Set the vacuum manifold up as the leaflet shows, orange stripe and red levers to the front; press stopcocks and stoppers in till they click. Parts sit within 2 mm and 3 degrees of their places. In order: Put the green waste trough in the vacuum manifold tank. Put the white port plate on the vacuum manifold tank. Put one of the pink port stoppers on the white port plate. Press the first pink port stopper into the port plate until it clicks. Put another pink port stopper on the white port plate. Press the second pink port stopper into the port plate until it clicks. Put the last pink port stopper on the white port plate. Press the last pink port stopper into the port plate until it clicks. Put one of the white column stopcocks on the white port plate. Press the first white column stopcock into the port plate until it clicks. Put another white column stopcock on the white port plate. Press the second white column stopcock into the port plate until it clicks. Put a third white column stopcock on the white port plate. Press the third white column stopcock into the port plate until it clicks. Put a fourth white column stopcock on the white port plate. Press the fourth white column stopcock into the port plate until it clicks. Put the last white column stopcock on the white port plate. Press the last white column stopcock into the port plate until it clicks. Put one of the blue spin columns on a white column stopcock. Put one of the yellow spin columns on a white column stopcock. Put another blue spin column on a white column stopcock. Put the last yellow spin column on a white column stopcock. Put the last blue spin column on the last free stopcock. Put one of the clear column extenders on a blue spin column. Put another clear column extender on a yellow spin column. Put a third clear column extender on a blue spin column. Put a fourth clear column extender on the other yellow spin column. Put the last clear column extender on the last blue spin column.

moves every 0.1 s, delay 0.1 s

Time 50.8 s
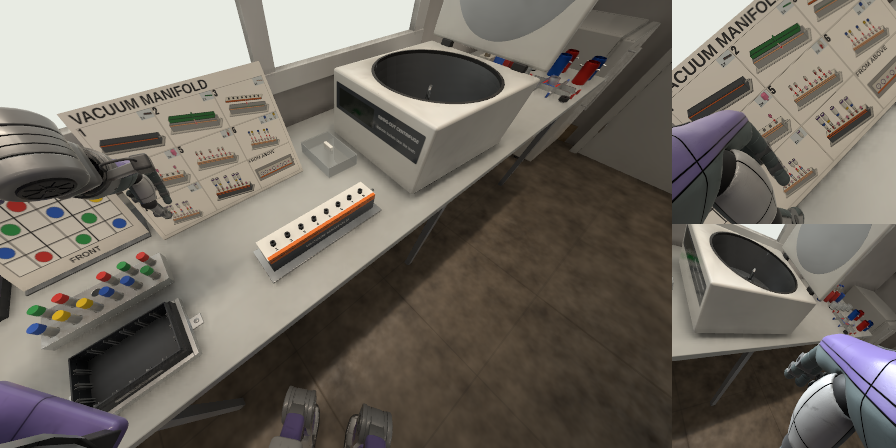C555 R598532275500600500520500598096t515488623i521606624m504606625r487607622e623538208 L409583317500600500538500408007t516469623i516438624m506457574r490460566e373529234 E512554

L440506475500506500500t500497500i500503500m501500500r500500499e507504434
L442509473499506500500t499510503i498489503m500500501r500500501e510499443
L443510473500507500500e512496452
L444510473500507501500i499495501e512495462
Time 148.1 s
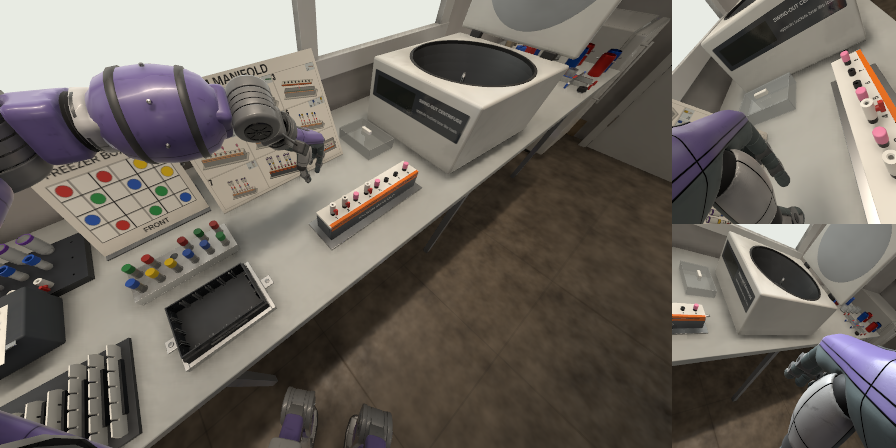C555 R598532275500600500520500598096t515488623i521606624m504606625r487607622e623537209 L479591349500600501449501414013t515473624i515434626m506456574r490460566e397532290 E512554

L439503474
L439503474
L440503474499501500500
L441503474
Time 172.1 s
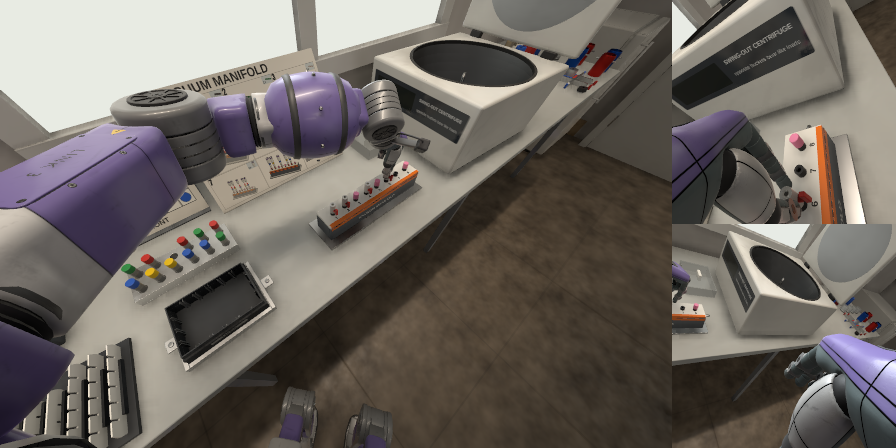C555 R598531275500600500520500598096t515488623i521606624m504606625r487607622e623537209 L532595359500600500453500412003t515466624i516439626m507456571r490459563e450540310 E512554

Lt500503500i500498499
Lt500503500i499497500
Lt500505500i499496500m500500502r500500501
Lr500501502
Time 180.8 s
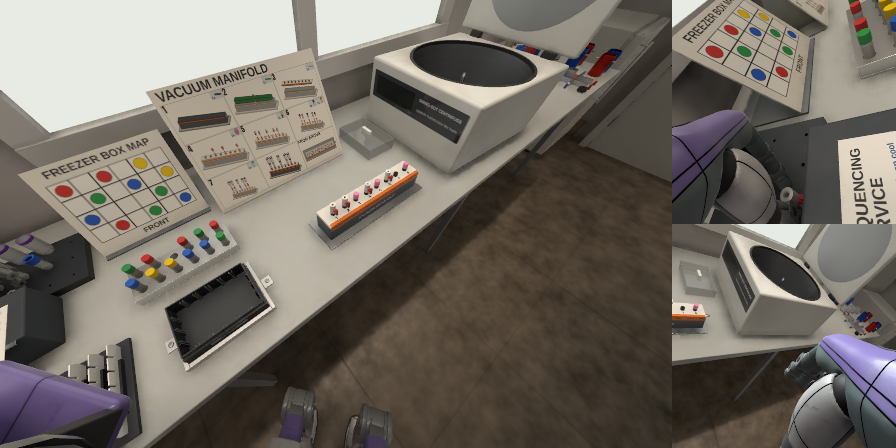C555 R598531275500600500520500598096t515488623i521606624m504606625r487607622e623537209 L338609285500600500462500408004t515467624i516441626m507456574r490460566e375537216 E512554

L500498500m500501498r500500499
L500487500r500500498
L503474501m500500497
L515463505r500499498
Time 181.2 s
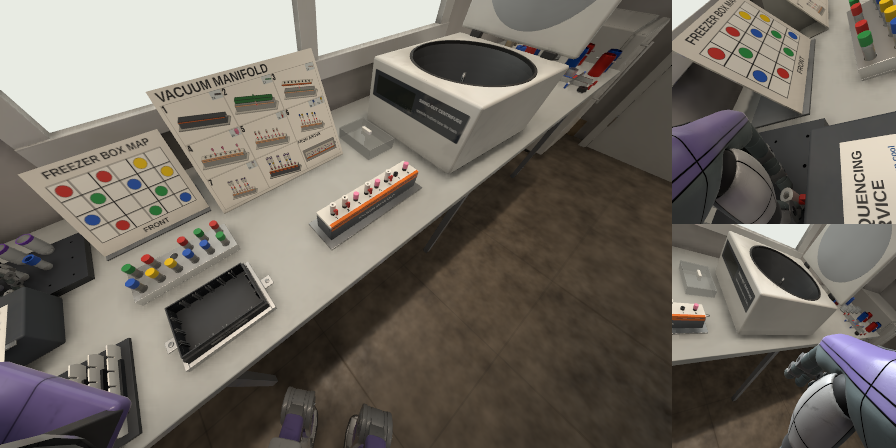C555 R598531275500600500520500598096t515488623i521606624m504606625r487607622e623537209 L338605285500600500462500408003t515467624i516442625m507457572r490460564e375535214 E512554

L529459511500499500500
L544469518
L555484522500499500500
L560495524
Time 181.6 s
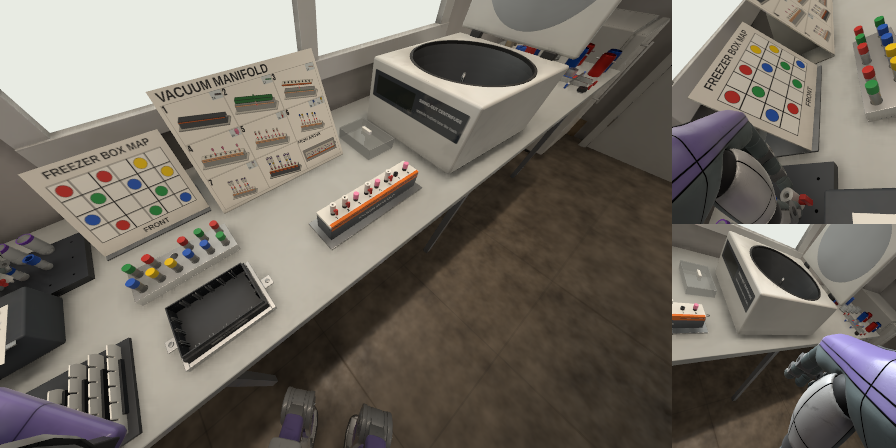C555 R598532275500600500520500598096t515488623i521606624m504606625r487607622e622537209 L351592290499600500463500407003t515467624i516442625m507456571r490459563e377526208 E512554

L562498524
L561498524501499499500
L562498525
L561498524500499499500e495485521
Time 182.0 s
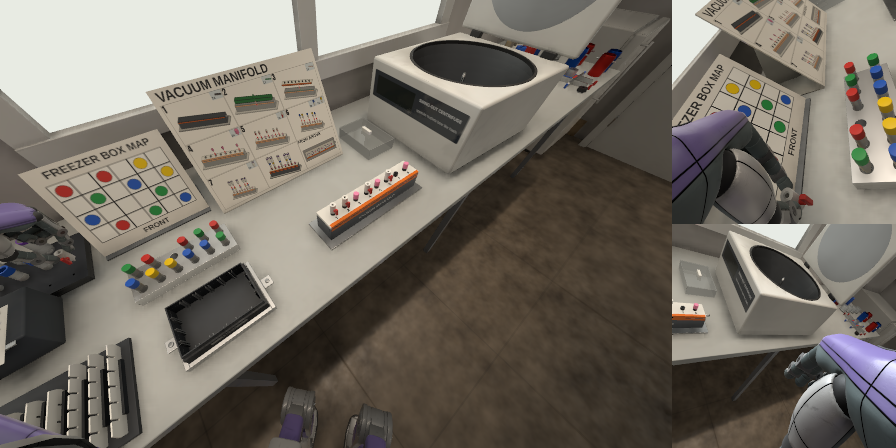C555 R598531275500600500520500598096t515488623i521606624m504606625r487607622e623537209 L377590300499600500464500407003t515467624i516442625m507456571r490459563e376519210 E512554

L562498524e494490527
L561498524500499499500e494495531
L561498524e494503535
L559498523500498500500e495510540
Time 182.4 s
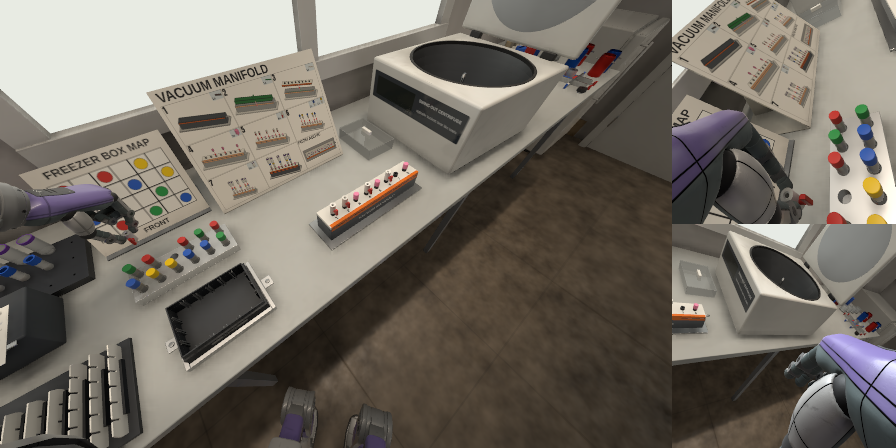C555 R598532275500600500520500598096t515488623i521606624m504606625r487607622e623537209 L403590311500600500465500406003t515467624i516442625m507456571r490459563e374516223 E512554

L561498524e496517546
L560498524
L560498525501499499500
L561498525501498499500
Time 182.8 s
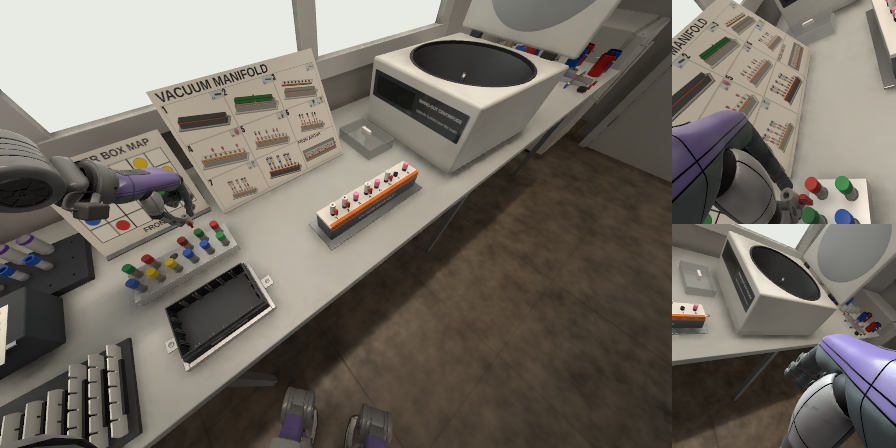C555 R598532275500600500520500598096t515488623i521606624m504606625r487607622e623537209 L428589321499600500466499406003t515467624i516442625m507456571r490459563e374524246 E512554

L559498524
L560498524
L562498524500499500500
L561498524e538515561
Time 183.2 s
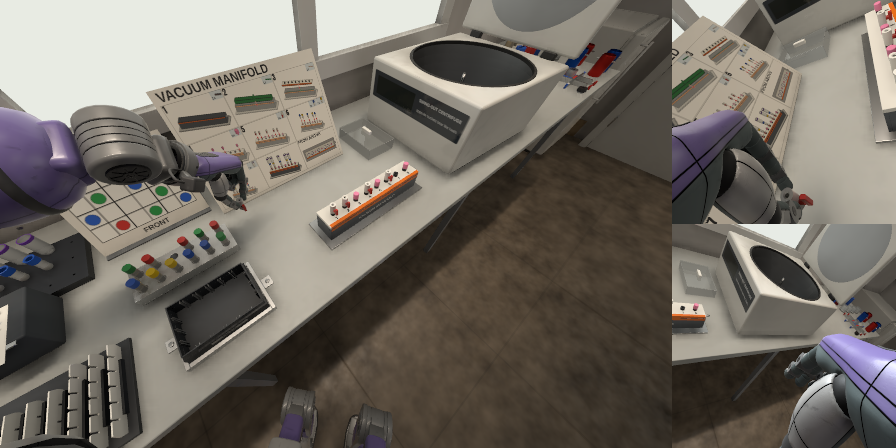C555 R598532275500600500520500598096t515488623i521606624m504606625r487607622e623537209 L454588331500600500468500405003t515467624i516442625m507456571r490459563e383533272 E512554

L560498524501499500500
L561498524
L560498523500499500500
L560498523e555506540
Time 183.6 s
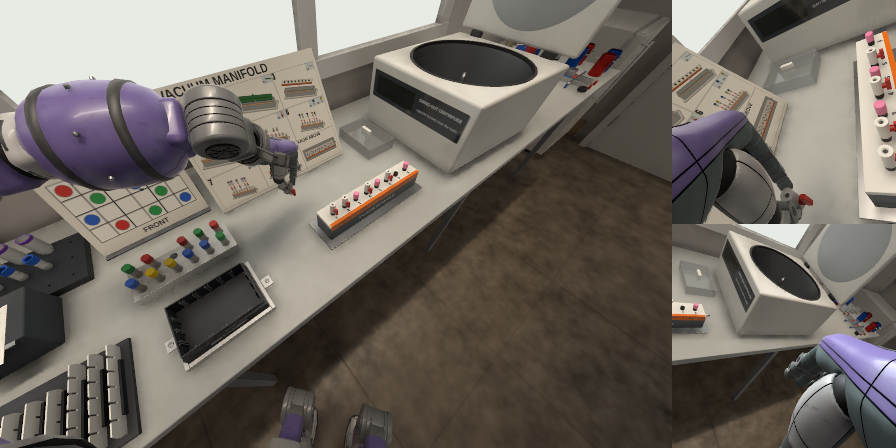C555 R598531275500600500520500598096t515488623i521606624m504606625r487607622e623537209 L479587342500600500469500405003t515467624i516442625m507456571r490459563e403537294 E512554

L561498523e556504534
L562498524501499500500e559502529
L562498524e562501524
L560498524e562500518
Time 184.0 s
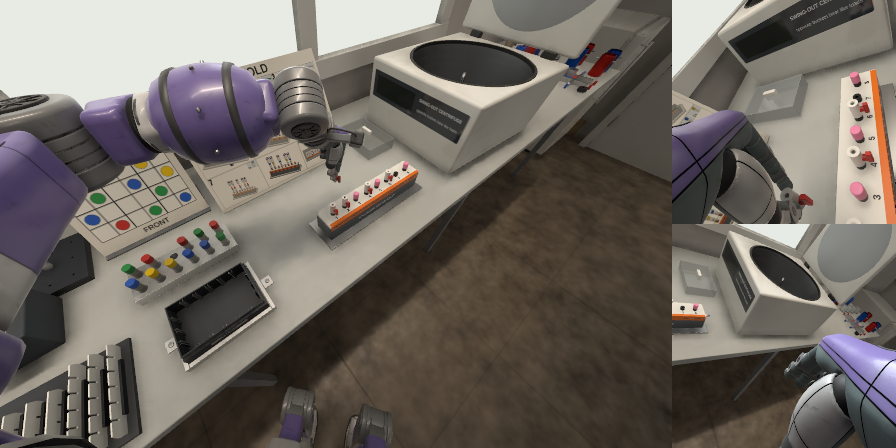C555 R598531275500600500520500598096t515488623i521606624m504606625r487607622e623537209 L505586352500600500471499404003t515467624i516442625m507456571r490459563e428538307 E512554

L560498524501499499500e562500512
L559501523e565499507
L556505522
L540512516501500500500
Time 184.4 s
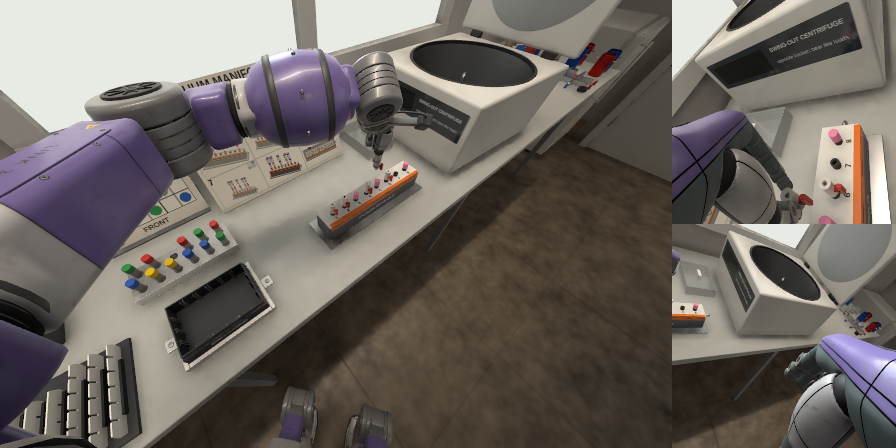C555 R598531275500600500520500598096t515488623i521606624m504606625r487607622e623537209 L530586362500600499472499404003t515467624i516442625m507456571r490459563e455538311 E512554

L523517510
L509513505
L502506502
hold
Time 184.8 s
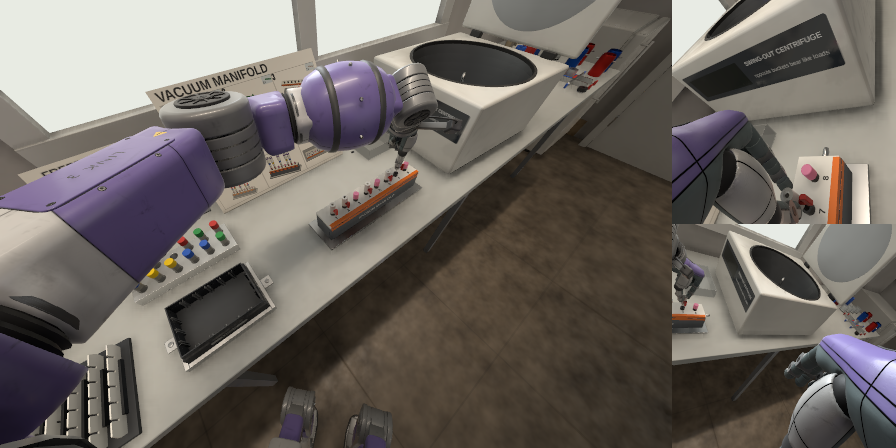C555 R598531275500600500520500598096t515488623i521606624m504606625r487607622e623537209 L539591365500600500472500404003t515467624i516442625m507456571r490459563e464540309 E512554

hold
L500501500501504499500
L499503500501508499500
L499505500501508499500
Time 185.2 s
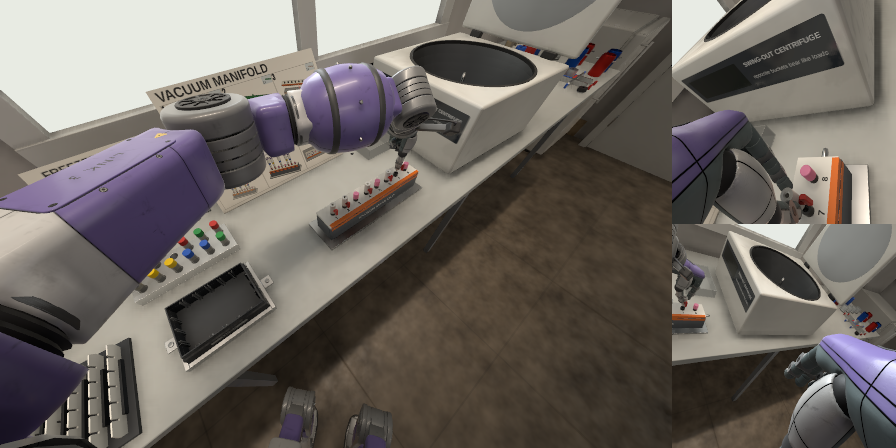C555 R598531275500600500520500598096t515488623i521606624m504606625r487607622e622537209 L539592365501600501469501405003t515467624i516442625m507456571r490459563e462541309 E512554

L499506500501507498500
L500507499
L500507500
hold
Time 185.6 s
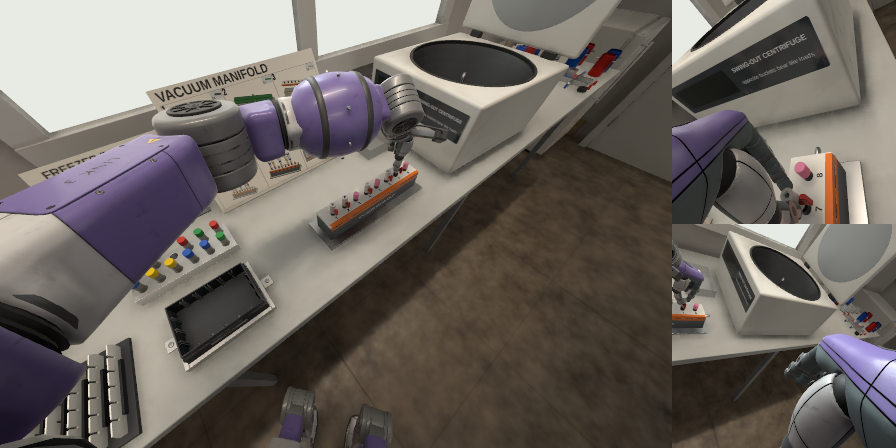C555 R598531275500600500520500598096t515488623i521606624m504606625r487607622e623537209 L539594365502600502461503408003t515467624i516442625m507456571r490459563e460543309 E512554

L500502500
hold
hold
hold
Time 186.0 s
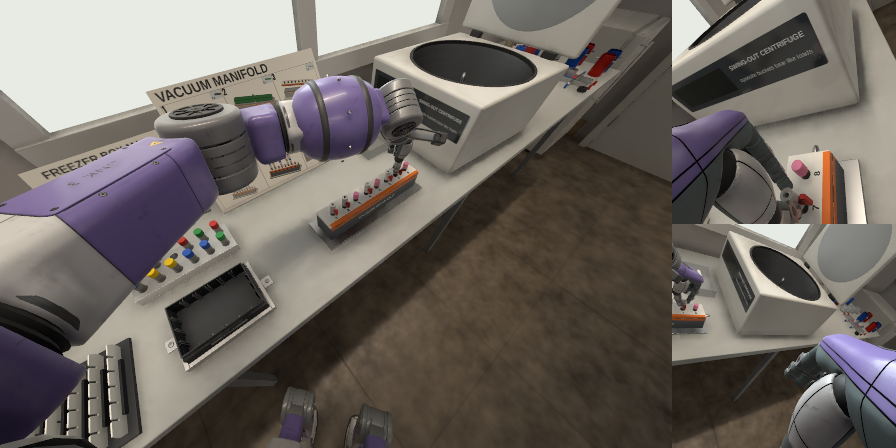C555 R598531275500600500520500598096t515488623i521606624m504606625r487607622e623537209 L539595365503600502461503408003t515467624i516442625m507456571r490459563e460543309 E512554

Li500501500
Lt500499500
Lt500501500i500499500
Lt500502500i500499500
Lt500503500i500498500
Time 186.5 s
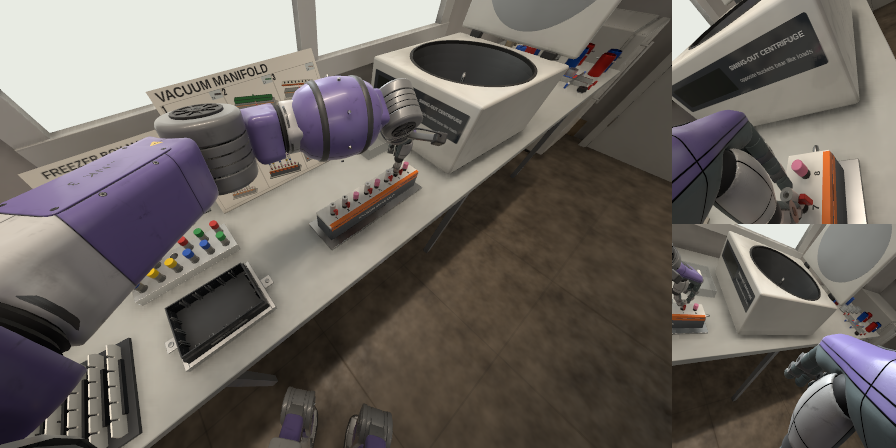C555 R598531275500600500520500598096t515488623i521606624m504606625r487607622e623537209 L539595365502600502461503408005t515468624i516441626m507456571r490459563e460543309 E512554

Lt500503500i500497500
Lt500504500i499494500m500500501r500500501
Li499494500m500500502r500501502
hold
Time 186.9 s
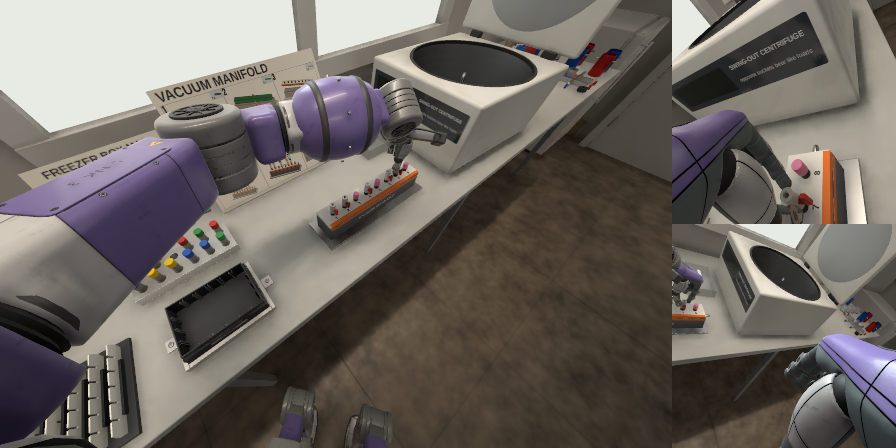C555 R598531275500600500520500598096t515488623i521606624m504606625r487607622e623537209 L539595365502600502461503408011t515472624i515436626m507456572r490459564e460543309 E512554

Lm499500502r500501502
L500498500
L501491501499500501500
L501485503498500502500
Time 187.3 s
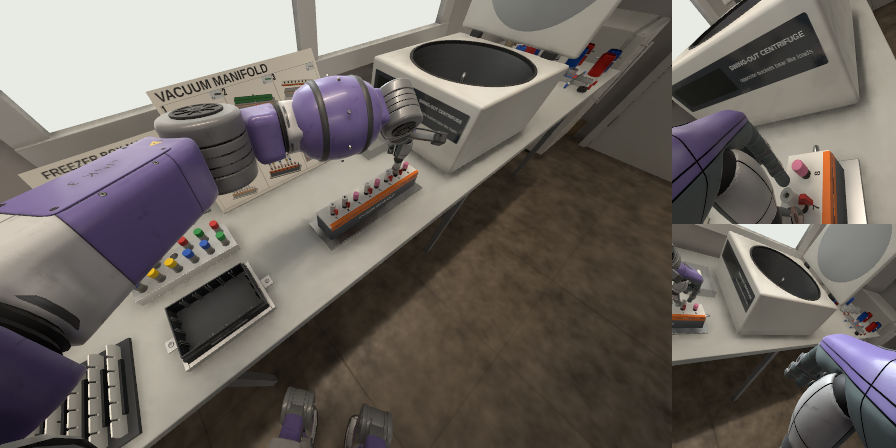C555 R598531275500600500520500598096t515488623i521606624m504606625r487607622e623537209 L539594365502600501461502408013t515473624i515434626m506456574r490460566e460542309 E512554

L504487508499500502500
L506494513
L505499510
L502500504
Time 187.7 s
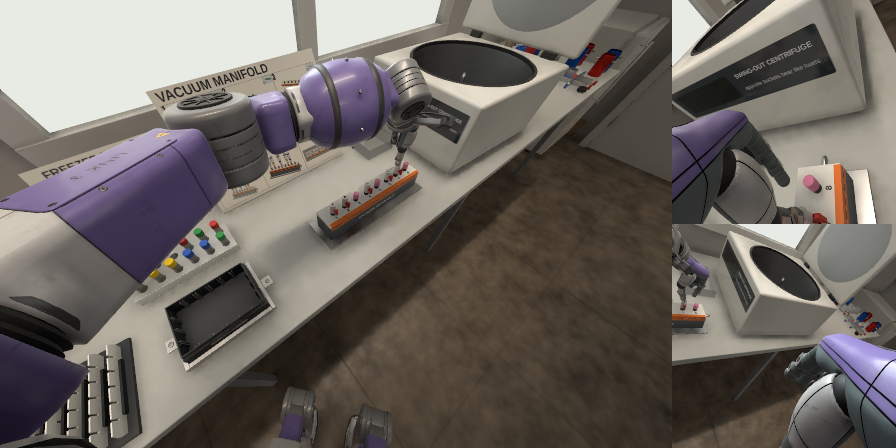C555 R598532275500600500520500598096t515488623i521606624m504606625r487607622e622537209 L541591369500600500461500408013t515473624i515434626m506456574r490460566e465540309 E512554

hold
L500500500
L500500499
L498501494
L495501489e488497503
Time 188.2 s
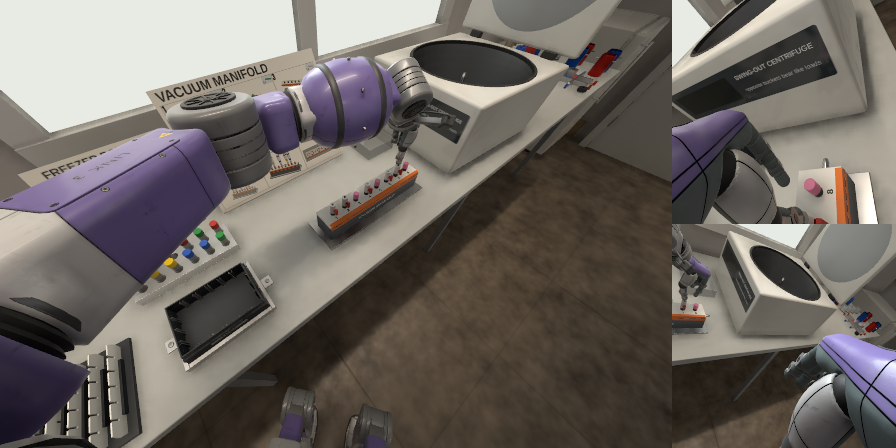C555 R598531275500600500520500598096t515488623i521606624m504606625r487607622e622537209 L541591368500600500461500408013t515473624i515434626m506456574r490460566e464540309 E512554

L495504489e489499502
L497507493
L499512497
L500511500
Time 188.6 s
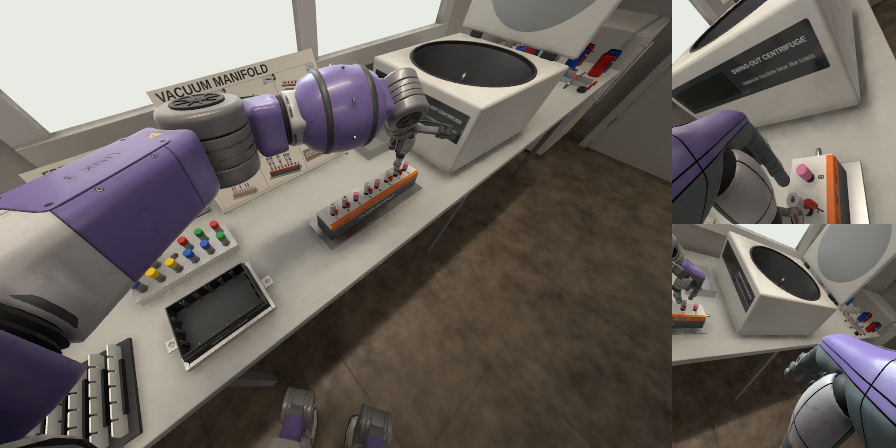C555 R598532275500600500520500598096t515488623i521606624m504606625r487607622e623538209 L539594365500600501461501408013t515473624i515434626m506456574r490460566e461541309 E512554

L501507500
L500503499
hold
hold
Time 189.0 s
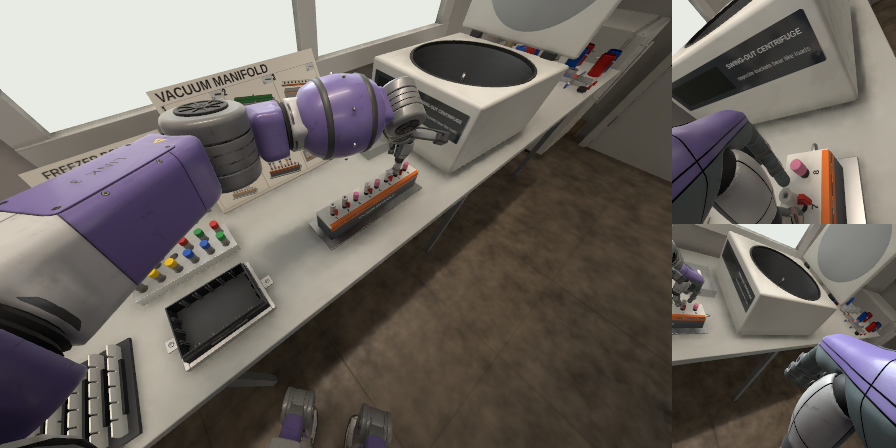C555 R598532275500600500520500598096t515488623i521606624m504606625r487607622e623538209 L539596365500600501461500408013t515473624i515434626m506456574r490460566e461542309 E512554

Lt500498501i500504500
Lt500496501i500506500
hold
Lt500494500i501506500
Lt500494500i501506500
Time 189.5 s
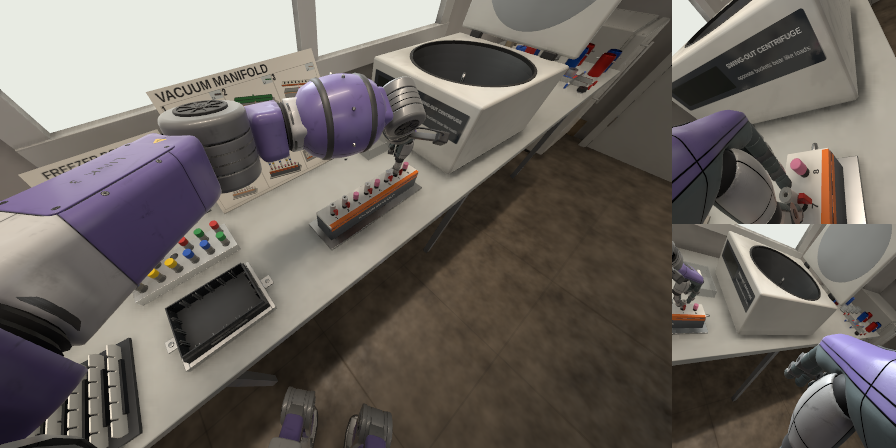C555 R598532275500600500520500598096t515488623i521606624m504606625r487607622e623538209 L539596365500600500461500408006t515468625i515440626m506456574r490460566e461542309 E512554

Lt500494500i501506500
Lt500497499i500503499
Lt500496498i500504498m500501499r500500499
Lm500501498r500499498
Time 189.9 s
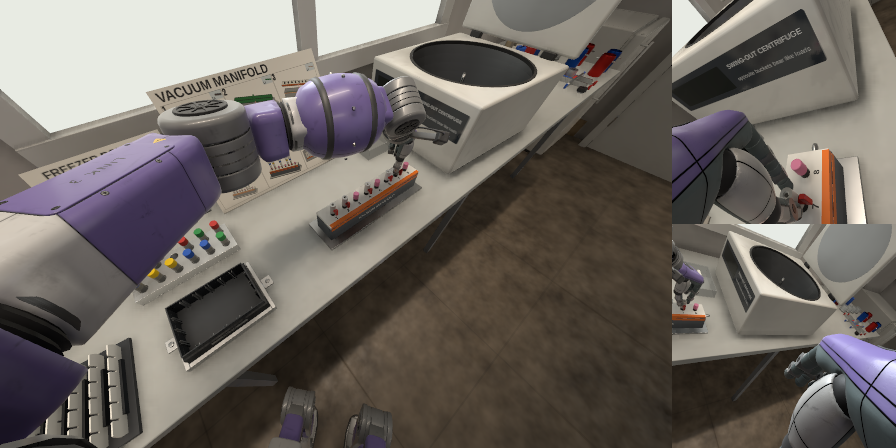C555 R598532275500600500520500598096t515488623i521606624m504606625r487607622e623538209 L539595365500600501461501408003t515467625i516442626m506456574r490460566e461542309 E512554

Lm500500497
Lr500499498
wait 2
Lt500498500i500502500
Lt501500500i500500501r500500501
Lt500501500i500499500
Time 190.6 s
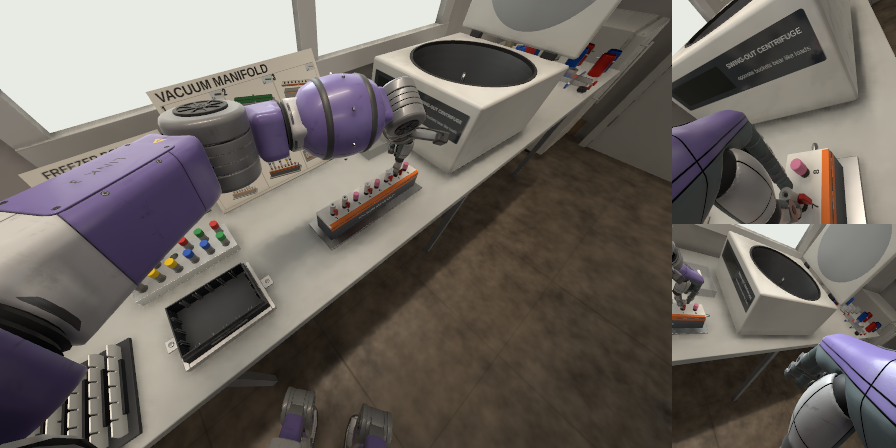C555 R598532275500600500520500598096t515488623i521606624m504606625r487607622e623538209 L539595365500600501461500408003t515467625i516441626m506456571r490459563e461542309 E512554

Lt500502499i500498499
Lt500503500i500498499
Lt500503500i500497500
Lt500505500i499493500m500500502
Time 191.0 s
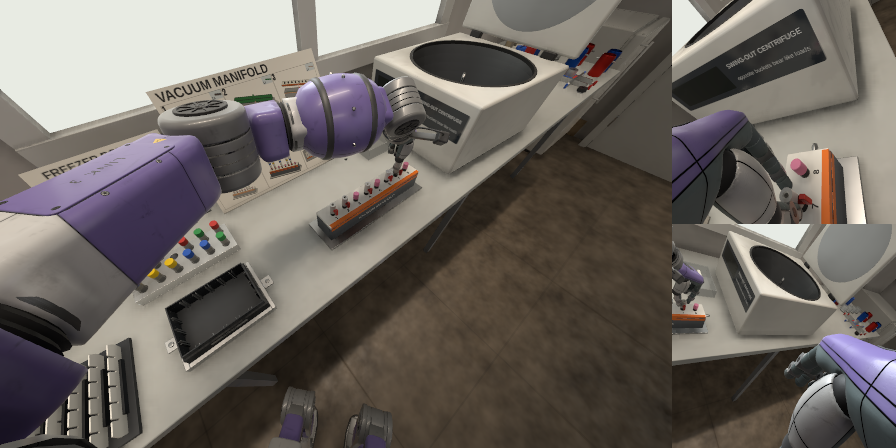C555 R598532275500600500520500598096t515488623i521606624m504606625r487607622e623538209 L539595365500600501461500408006t515469624i516440625m506456571r490459564e461542309 E512554

Lt500503500r500501501
Lr500501502
Lm500500501
L500495501m500501501
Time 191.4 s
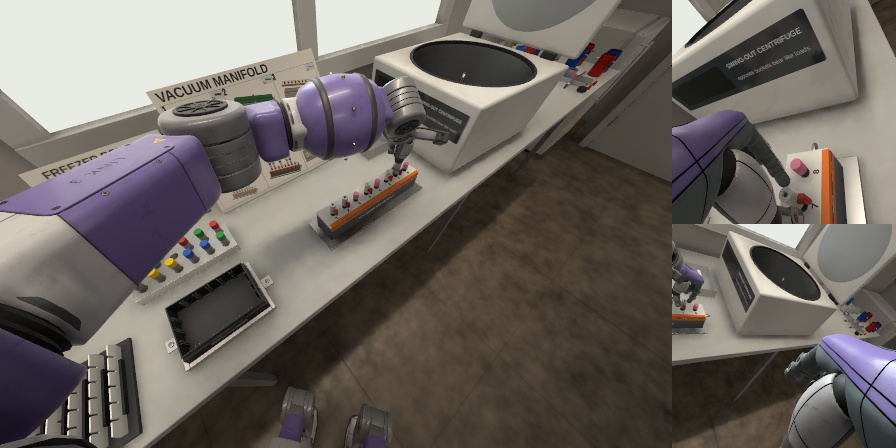C555 R598532275500600500520500598096t515488623i521606624m504606625r487607622e623538209 L539595365500600500461500408013t515473624i515434625m506456573r490460565e461542309 E512554

L501486501
L502484505
L505491512
L506497513
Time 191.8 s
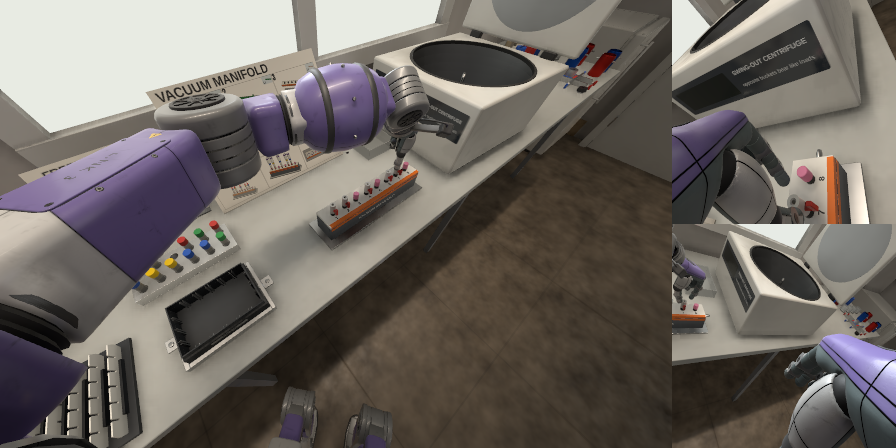C555 R598532275500600500520500598096t515488623i521606624m504606625r487607622e623538209 L540591367500600500461500408013t515473624i515434625m506457574r490460566e464540309 E512554

L504500507
hold
L499500500
hold
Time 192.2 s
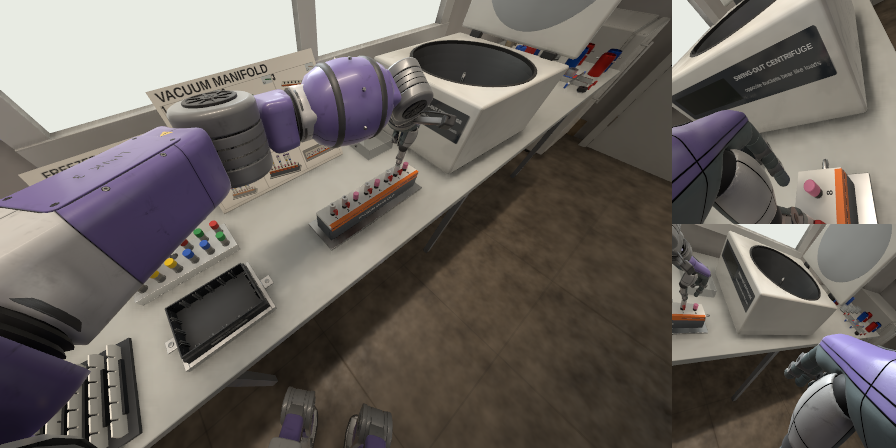C555 R598532275500600500520500598096t515488623i521606624m504606625r487607622e623538209 L541591369500600500461500408013t515473624i515434625m506457574r490460566e466540309 E512554

hold
L500504500
L500508500
L500510500
